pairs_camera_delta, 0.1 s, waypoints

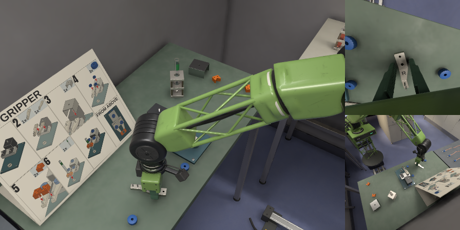R -47 218 944, 1 68 73, -11 73 -68, 32. Base. Camera 844, -1 -68 -73

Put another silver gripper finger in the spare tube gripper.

position x=-1 y=+5 z=+5 | base forward=+0 left=+0 turn_left=+0.0
